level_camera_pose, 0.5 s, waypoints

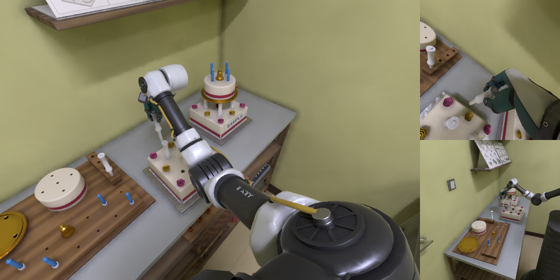R -204 479 613, -3 100 1, -77 -3 63, 7, tips 15 34 124, 25 59 126, 6 53 124, -10 43 56, -22 42 51. Base. Head -41 44. Camera 717, 0 70 72, 100 0 0
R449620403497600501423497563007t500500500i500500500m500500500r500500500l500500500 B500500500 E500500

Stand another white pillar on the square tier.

R475613392497600503435496576000t504524490i495482492m500493497r499499500
